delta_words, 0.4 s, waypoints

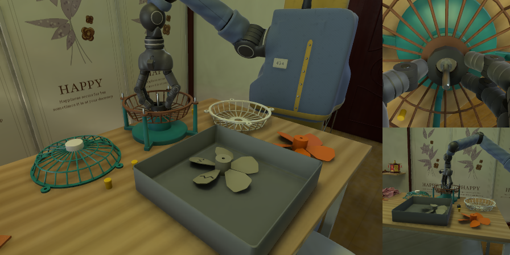R -115 269 778, 0 100 0, -99 0 11, 43, tips 0 -34 177, 15 31 178, -15 30 178. Base. Camera 384, 0 43 90, 100 1 0

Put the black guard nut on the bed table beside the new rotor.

R right 1 up 20 near 1 tipaway 0 close 14t500515496i500489497m500490497 B500500500
